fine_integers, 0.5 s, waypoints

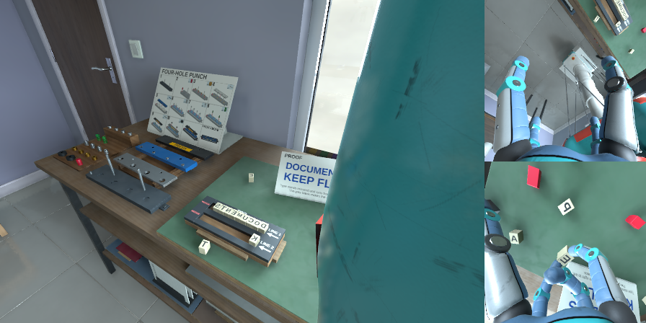R 40 -590 90, 0 -1 -100, 99 -17 0, 73, tips 0 -104 100, 16 0 124, 0 -17 79, -16 0 125. L 347 -67 477, 0 0 -100, 0 -100 0, 126, tips 0 73 123, 73 0 123, 0 -73 123, -73 0 123. Base. Head -60 32. Camera 120 -78 466, 42 -73 -53, -87 -50 0
4044,-59026,9021,23946,20246,-81,7293,0,-10370,10049,1602,0,12434,0,-1737,7925,-1639,0,12455,34744,-6680,47745,-31413,5,13,12610,0,7271,12313,7281,0,12307,0,-7279,12309,-7279,0,12308,0,0,0,-10480,5599

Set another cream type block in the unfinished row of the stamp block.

11958,-52217,9449,9829,29801,41,7280,0,-10430,10090,850,0,12139,0,-1722,7966,-902,0,12156,34775,-6678,47740,-31415,5,14,12610,0,7274,12311,7281,0,12307,0,-7281,12308,-7280,0,12308,-13,-2,0,-10474,5598
